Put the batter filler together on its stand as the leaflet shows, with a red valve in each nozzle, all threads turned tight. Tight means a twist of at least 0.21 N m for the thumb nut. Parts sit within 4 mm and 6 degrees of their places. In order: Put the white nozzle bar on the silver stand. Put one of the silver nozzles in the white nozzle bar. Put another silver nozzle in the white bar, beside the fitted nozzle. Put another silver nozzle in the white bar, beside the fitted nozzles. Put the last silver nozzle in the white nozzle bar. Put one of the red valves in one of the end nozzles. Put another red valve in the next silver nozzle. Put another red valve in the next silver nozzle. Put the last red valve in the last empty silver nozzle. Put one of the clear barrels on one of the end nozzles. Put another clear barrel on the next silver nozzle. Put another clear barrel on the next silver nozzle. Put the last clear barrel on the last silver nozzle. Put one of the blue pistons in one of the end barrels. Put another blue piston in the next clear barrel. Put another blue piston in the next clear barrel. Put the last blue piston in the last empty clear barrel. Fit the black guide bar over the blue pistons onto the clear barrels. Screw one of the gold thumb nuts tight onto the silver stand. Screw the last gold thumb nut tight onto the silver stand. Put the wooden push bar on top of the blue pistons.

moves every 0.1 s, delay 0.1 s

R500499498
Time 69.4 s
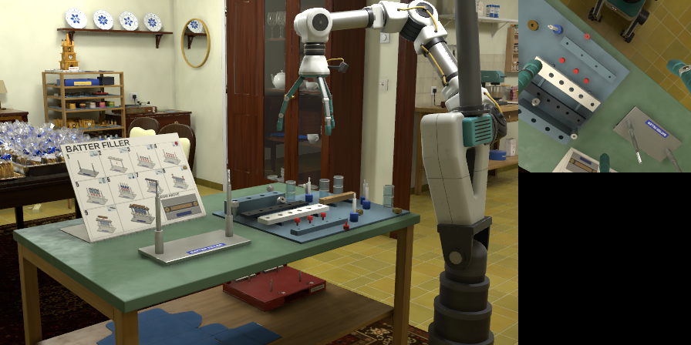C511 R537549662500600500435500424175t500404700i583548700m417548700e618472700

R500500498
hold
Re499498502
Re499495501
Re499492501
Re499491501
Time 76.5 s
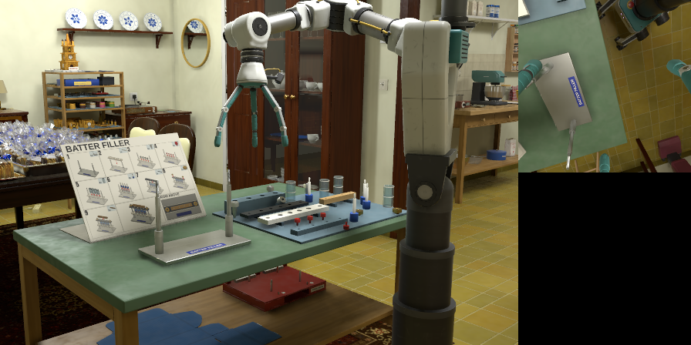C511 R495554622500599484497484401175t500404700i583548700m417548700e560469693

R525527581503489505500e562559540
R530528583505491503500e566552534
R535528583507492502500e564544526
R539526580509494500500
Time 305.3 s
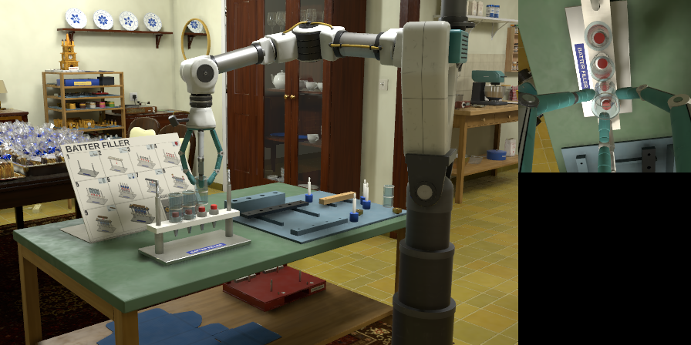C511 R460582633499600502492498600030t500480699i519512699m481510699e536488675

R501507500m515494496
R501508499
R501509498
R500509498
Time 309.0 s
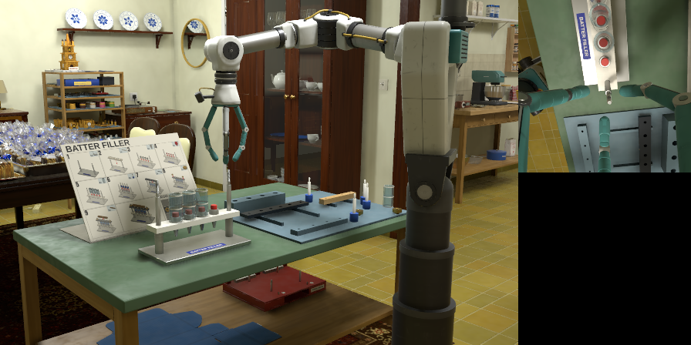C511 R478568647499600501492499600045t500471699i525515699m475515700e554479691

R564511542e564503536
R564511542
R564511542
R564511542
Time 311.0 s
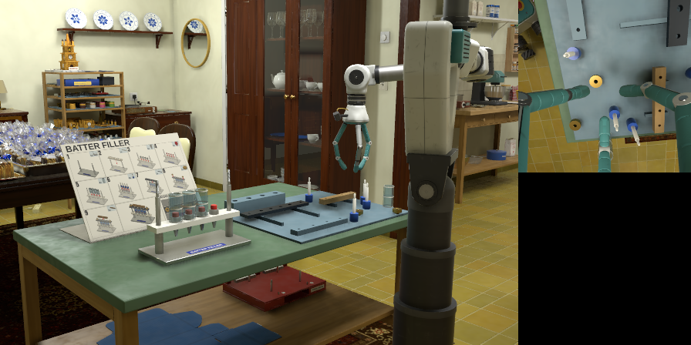C511 R578587717499600500492500600045t500471699i525515699m475515700e665504697

R564511543e532513472
R562513541e526508476
R558517538e519508481
R546522529
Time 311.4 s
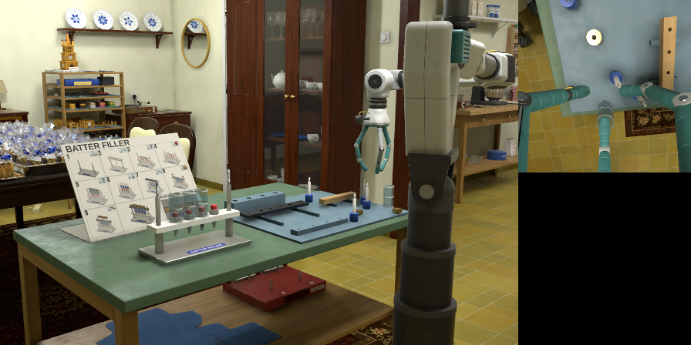C511 R598591731499600500492500600045t500471699i525515699m475515700e677508687

R528526518
R513523508
R503515502
hold
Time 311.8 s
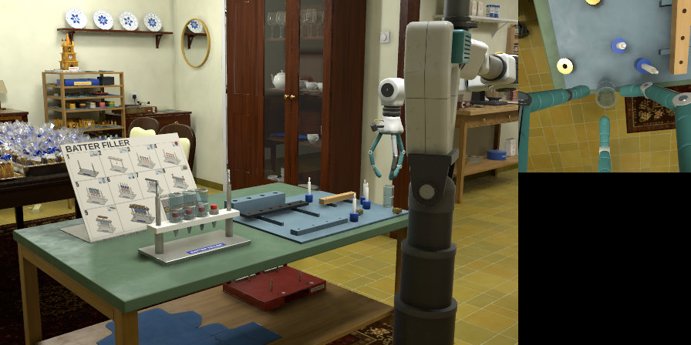C511 R610599738499600500492500600045t500471699i525515699m475515700e680509684

hold
hold
hold
hold
hold
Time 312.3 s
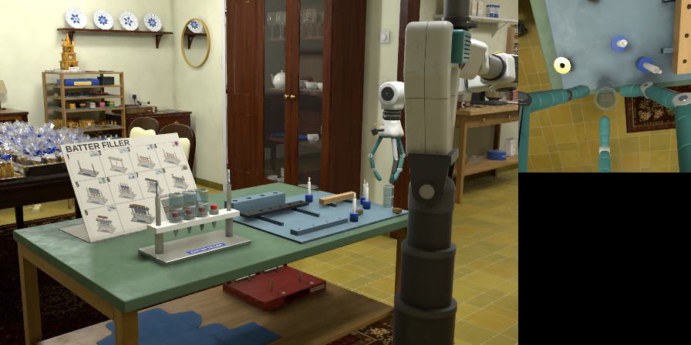C511 R610601738500600501492499600045t500471699i525515699m475515700e680509684

R499498498
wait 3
R501505502
R503511504
R503516504e494503505
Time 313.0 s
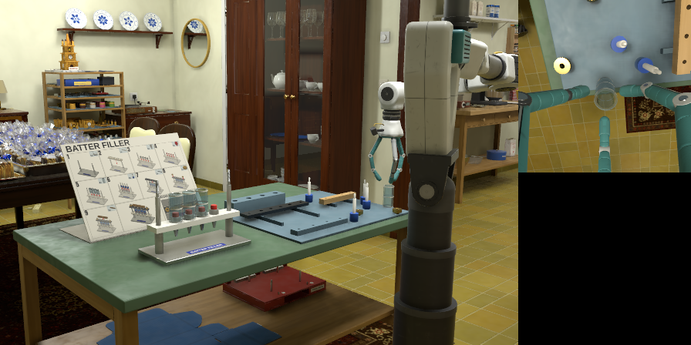C511 R610602739500600501492499600045t500471699i525515699m475515700e680509684

R503518503e494503505
R502519501500500500500e494503505
R501518499e494503505
R500513499e495503504
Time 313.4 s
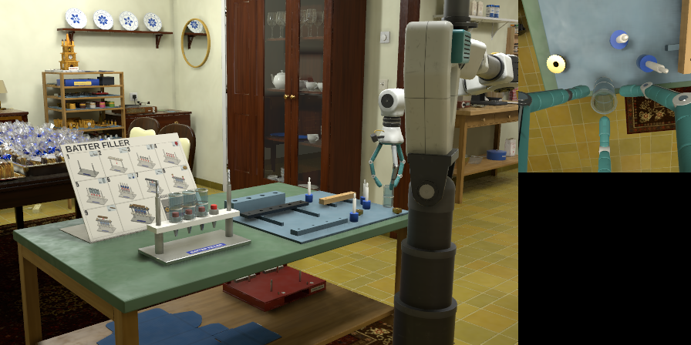C511 R611608740500600500492500600045t500471699i525515699m475515700e678510686

hold
hold
Rt500502500i498499500m503498499
R500499498t500504500i496498500m505497499
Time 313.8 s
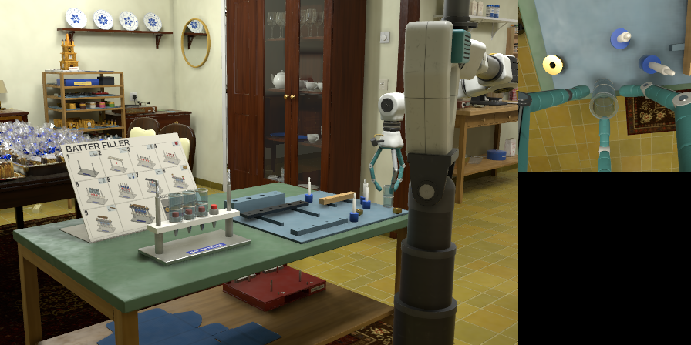C511 R611610740500600500492500600045t500471699i525515699m475515700e678510686

Rm505497500
Rt500504500i497498500
Rt500504500i497498500m503498500
Rt500504500i497498500m504498500
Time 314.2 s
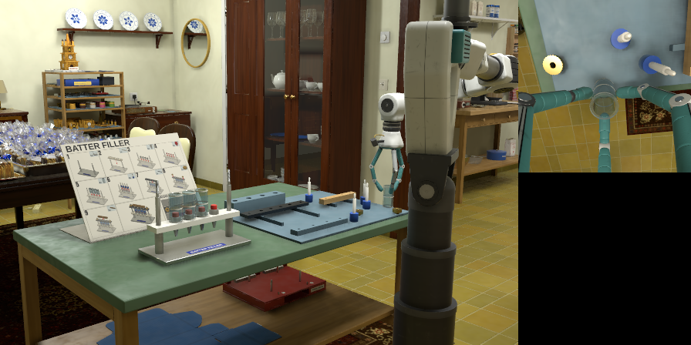C511 R611610740500600500492500600034t500476699i520512699m480512700e678510686

Rt500499500i497498500m501500500
Rt500501500i499499500m502499500
Rt500506498i494496498m507495497
Rt500510497i488493496m513493495
R500498499m512493496
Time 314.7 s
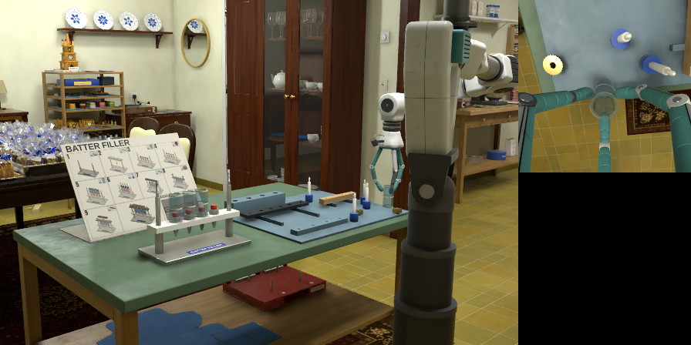C511 R611610740500600500492500600032t500477699i519511699m481511700e678510686

R500495499
R500492499i488494496
R500484498t500509498m512492496
R500478498i487493496
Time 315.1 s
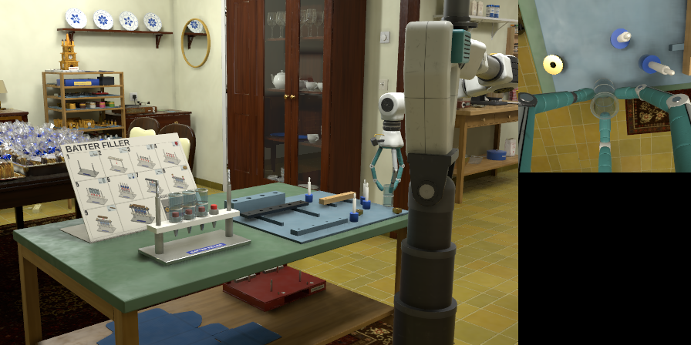C511 R611610740500600500492500600030t500478699i519511699m482511699e678510686

R500481498
Rm513492496
R500494499
Rt500510498
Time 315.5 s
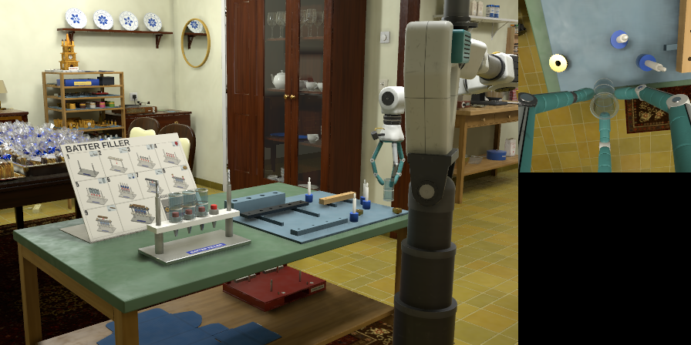C511 R611605740500600500492500600030t500478699i518511699m482511699e679509685

hold
hold
R499483498e501501499
R498468497e502500498
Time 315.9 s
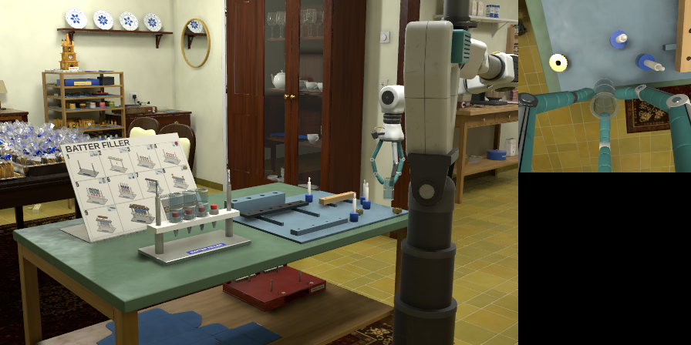C511 R611604740500600500492500600030t500478699i518511699m482511699e679509685

R494455494e502500498
R490451490500501500500e500498500
R480456483e495497505
R471463476500502499500e493496508
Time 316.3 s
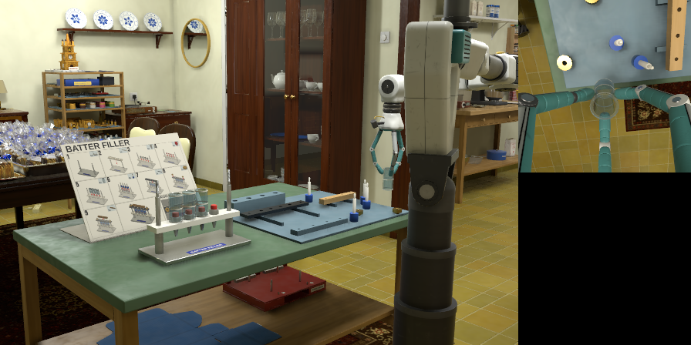C511 R609593739499600501492499600030t500478699i518511699m482511699e680509684

R460474467500502499500e488495513
R451483460500502500500e481495518
R446489455499502500500e476493522
R443492452499502500500
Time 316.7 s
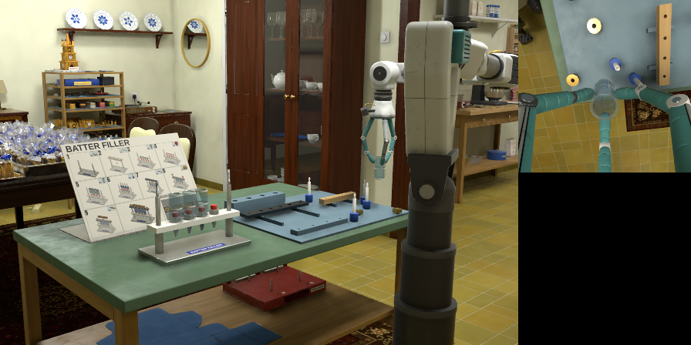C511 R599584730500600501494499600030t500478699i518511699m482511699e677508687

R442494451499502500500
R441494451500502500500
R441495451500502501500
R442495451500502501500
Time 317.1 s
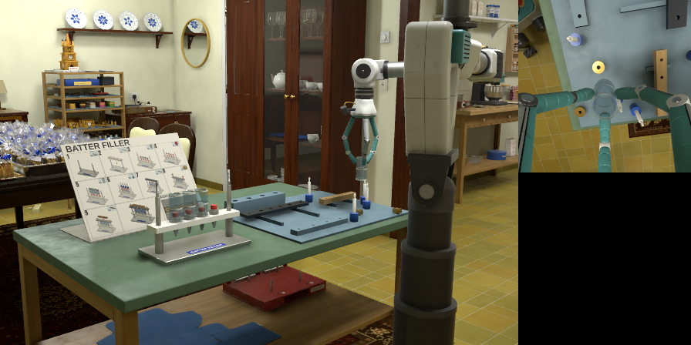C511 R580582716500600501496499600030t500478699i518511699m482511699e667504696

R442495450499502501500
R443494450
R442494450499502500500
R442494451e434480520
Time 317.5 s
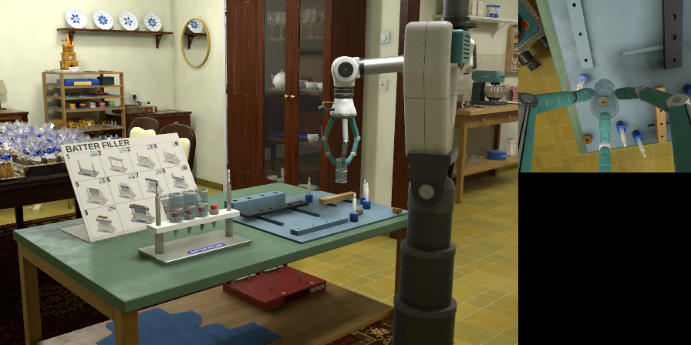C511 R562581701500600501498499600030t500478699i518511699m482511699e650498705

R442494450500502501500e431479517
R443494451500502501500e429479512
R443494451500502501500e427479507
R443494451500502501500
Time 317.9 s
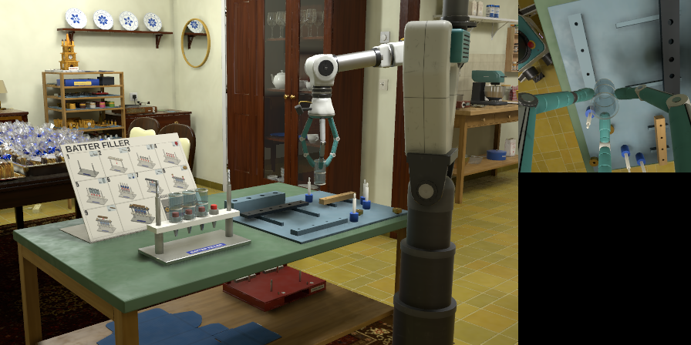C511 R543579686500600501500499600030t500478699i518511699m482511699e626491712

R442494451500502501500
R443494450
R443495450500502501500
R442494450500502501500
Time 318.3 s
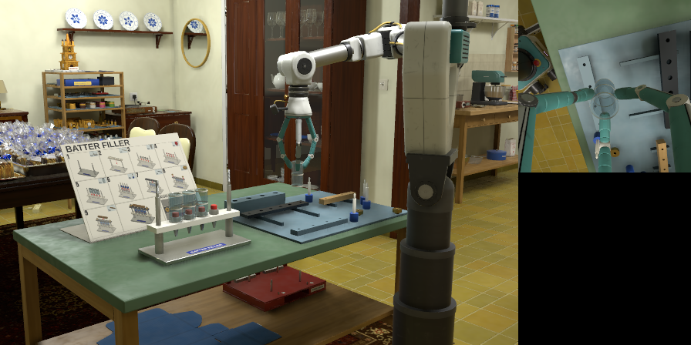C511 R525578671500600501502499600030t500478699i518511699m482511699e600485712

R443495451500502501500e430492478
R442494451499502501500
R443494451499502501500
R442494451500502501500t500510497i486494496m514493496
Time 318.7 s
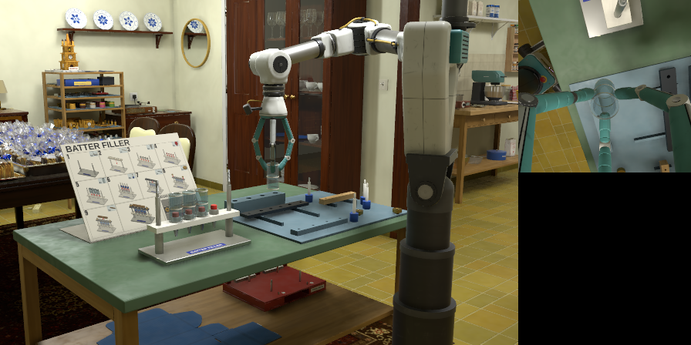C511 R506576656500600501504499600030t500478699i518511699m482511699e577482705

R443495451500502501500
R443495452500502501500
R444496459500502501500e450501462
R446498471
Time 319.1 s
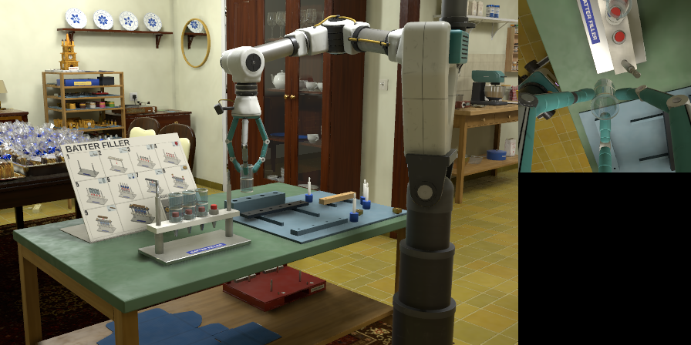C511 R488575641500600501507499600030t500479699i518512699m481512699e556482694

R451503494500502501500i487492495
R458509513
R471516519
R485520515
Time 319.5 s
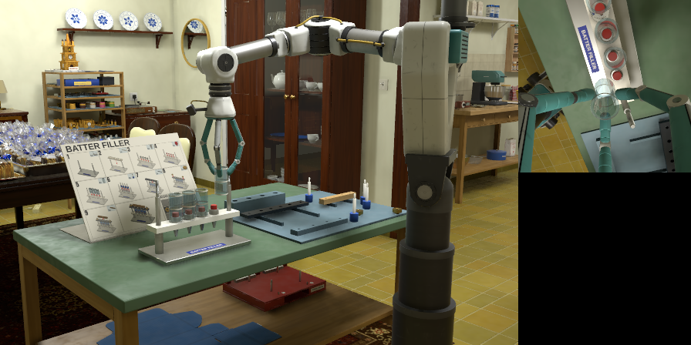C511 R471576636500600501509499600030t500479699i518511699m481512699e544484684

R494516506
hold
R500503499
hold
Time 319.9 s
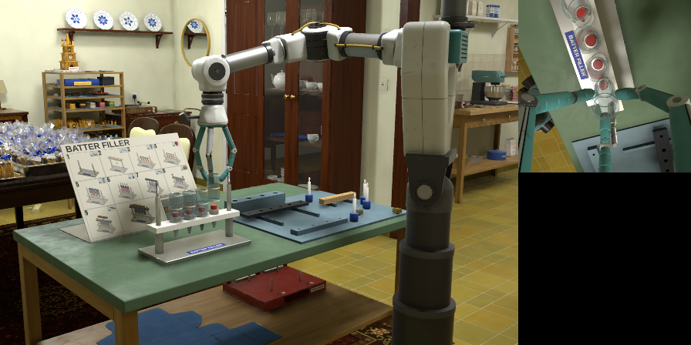C511 R467581640500600500509500600030t500479699i518511699m481512699e543488683

hold
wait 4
R502498498
hold
hold
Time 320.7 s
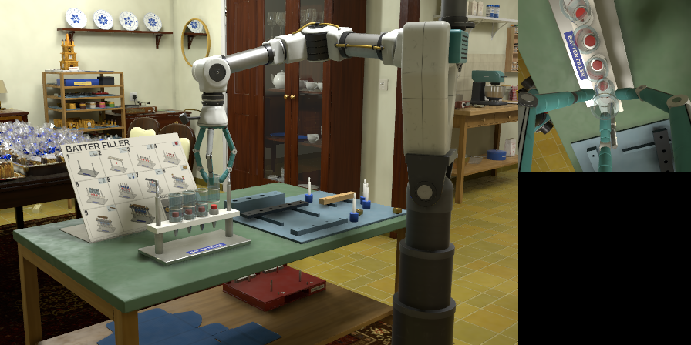C511 R467582641499600501509500600030t500479699i518511699m481512699e543488683

hold
hold
R500501498
R500503498501500499500
R500505497
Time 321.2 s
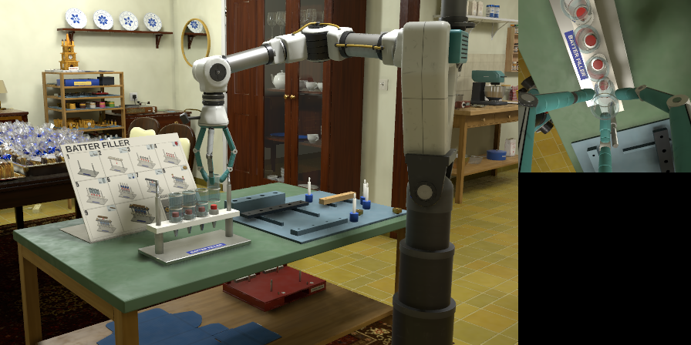C511 R468582640499600501509500600030t500479699i518511699m481512699e543488683

R500506498
R500506498
R500507499
R501508499
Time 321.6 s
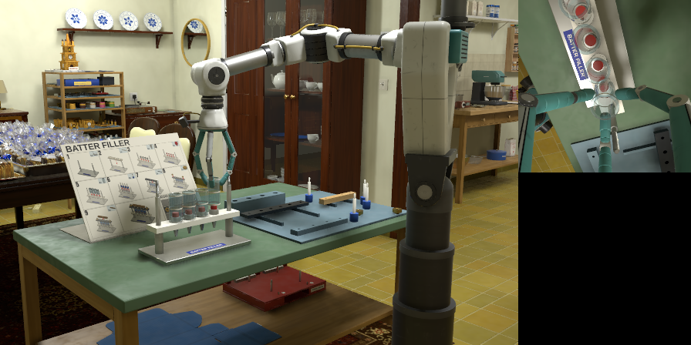C511 R467584640500600501509499600030t500479699i518511699m481512699e542489682

R501509498
R501509498
R500509498
R500509499500500500500
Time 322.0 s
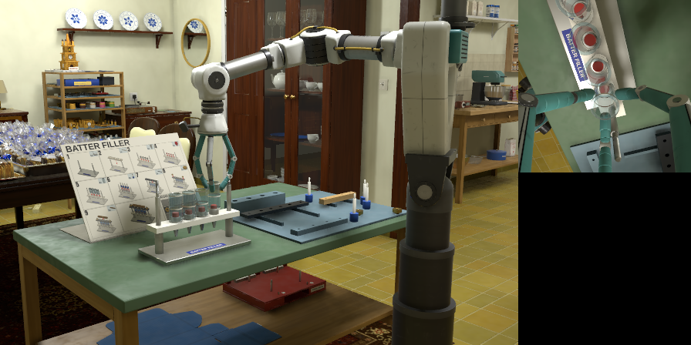C511 R468587640500600501509499600030t500479699i518511699m481512699e542491682

R500509499
hold
hold
hold
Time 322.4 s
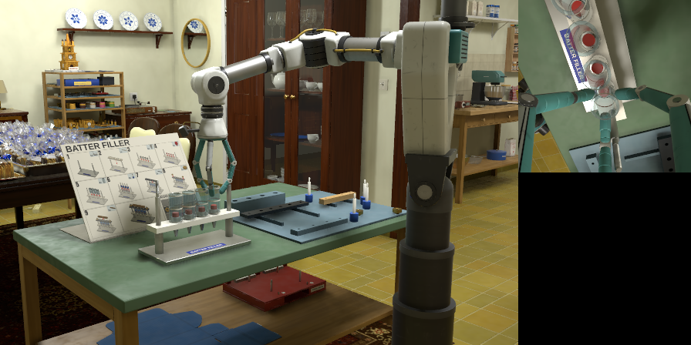C511 R467590640500600501509499600030t500479699i518511699m481512699e542492682

R501500498
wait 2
Rt500507498i490495497m511494496
Rt500502499i497498499m504498499
Rt500499500i501500500m499500500
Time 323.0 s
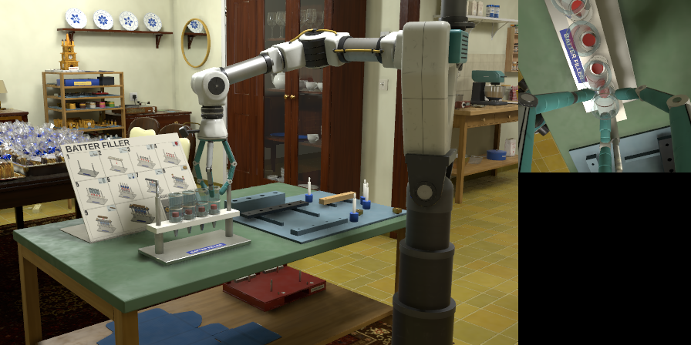C511 R467590640500600501509499600030t500479699i518512699m481512699e542493682

Rt500499500i501501500m499501500
Rt500498500i501501500m498501500
Rt500498500i502501500m498501500
Rt500495500i504502500m495502500
Ri504502500
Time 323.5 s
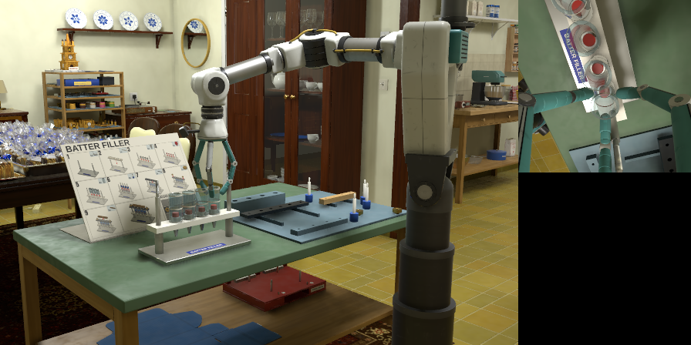C511 R467590640500600501509499600036t500476699i520513699m479513700e542493682

Rt500496501
Ri502501501
R501496499i501500500
R501485499i501500500
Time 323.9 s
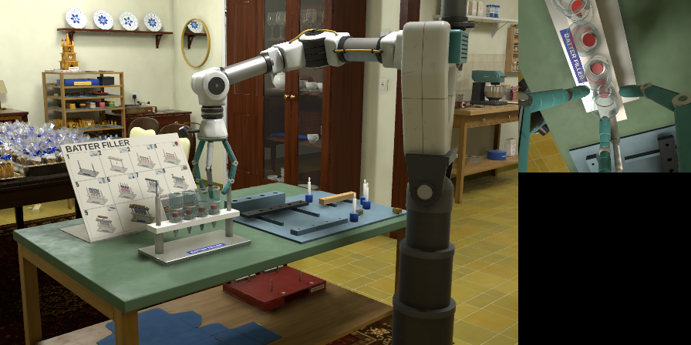C511 R467590640500600501509499600046t500471700i525515700m475515700e542493682

R502472498
R509462492
R519458486
R529462484e514476511
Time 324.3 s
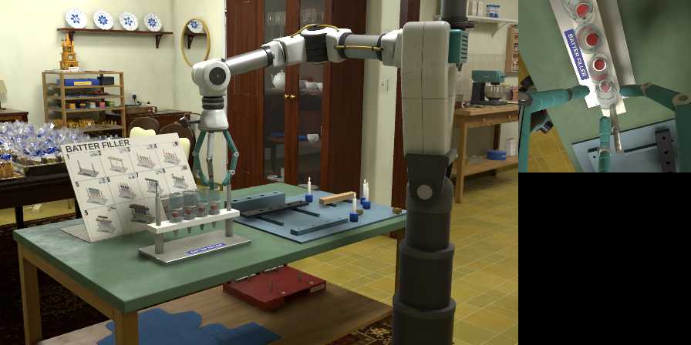C511 R469582639500600501509499600046t500471700i525515699m475515700e543489683

R536467488t500501500m501499500e519478515
R542475496t500505499i494497499m506496499e525483520
R548484506t500502500i499499500m502499500e533488526
R554493517t500504499i496498499m504498499e542493532
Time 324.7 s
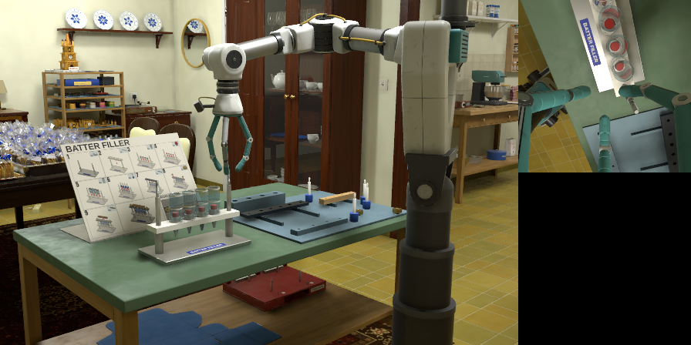C511 R480573636500600501509499600039t500474699i523513699m478513699e548482687

R558501526t500501500i500500501m499500500e549498535
R561507532t500504499i496497499m505497499e555503536
R562511536t500500501i500500501m500500501e561507536
R563512537t500502500i497498500m503498500e564509533
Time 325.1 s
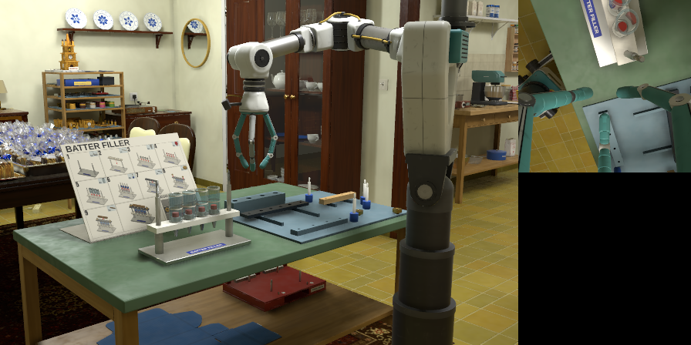C511 R498573645499600501509499600034t500476699i520512699m480511699e562480697

R563513537t500507499i492495498m508496498e569510531
R563512537t500502500i498499500m502499500e572512527
R563513537500500499500t500499501m499501501e574512522
R563513537t500497501m495502502
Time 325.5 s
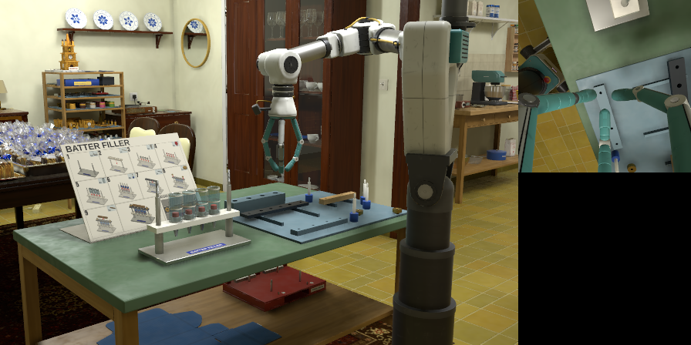C511 R517577657499600501509499600025t500480699i516509698m485509698e583483707

R563513537t500501500i500500501m499500500
R563513537t500501500
R563512537t500502500m502499500
R563513537t500504499i495497498m506497499
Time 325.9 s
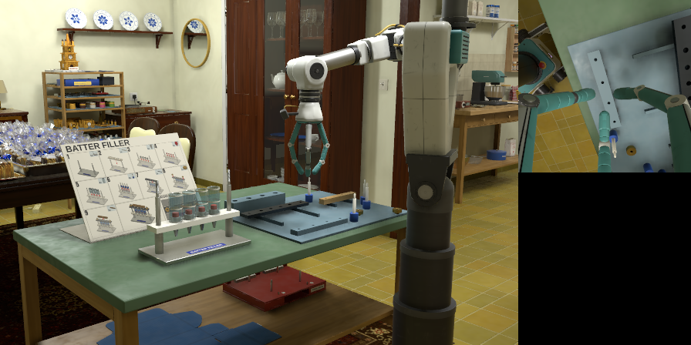C511 R537582670500600501509499600028t500479700i518510700m482510699e608487712

R563513537t500502500i498499500m501500500
R563513537t500503499i495497499m503498499
R562513537500500500500t500506499i492495498m507496498
R558516534t500501500i499499500m501499500
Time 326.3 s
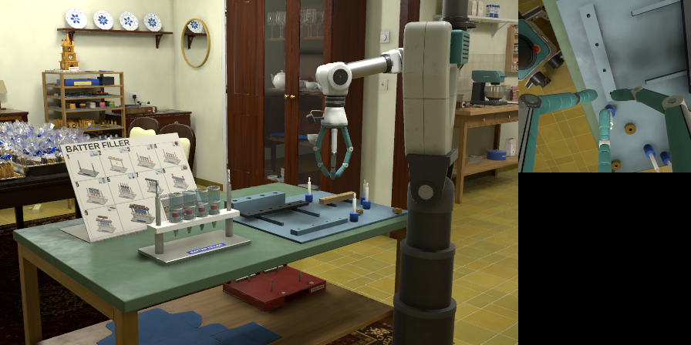C511 R557586682500600500509500600020t500483699i513508699m486508699e636495710

R550521529i503502501m498501501
R535525519t500497501
R519526510i503502501
R507519503
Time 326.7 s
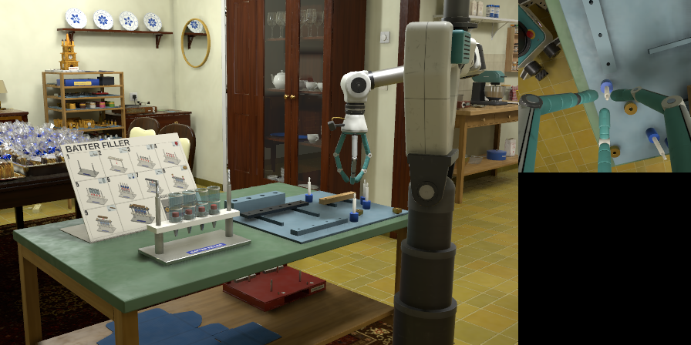C511 R572593691499600500509500600020t500483699i514508699m486508699e657500702

hold
hold
hold
hold
